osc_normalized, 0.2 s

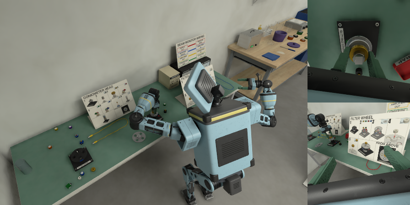R 360 -439 269, 60 78 -19, 79 -61 -1, 110. L 485 307 93, 0 0 -100, 100 3 0, 39. Base. Camera -570 709 1236, 69 -26 -68, -36 -93 -1

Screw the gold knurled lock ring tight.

[0.000, 0.000, 0.000, 0.000, 0.000, 0.000, -1.00, 0.000, 0.000, 0.000, -0.001, -0.004, -0.625, 0.52, 0.000, 0.000, 0.000]
